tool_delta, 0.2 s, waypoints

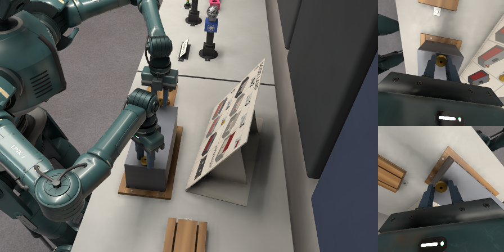R -83 793 716, 0 100 0, -69 0 72, 35. L -56 786 975, 0 100 0, 99 0 -15, 24. Base. Camera 927, 4 67 74, 100 -5 0

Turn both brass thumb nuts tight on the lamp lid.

R500500500 L500499502500500500476 B500500500
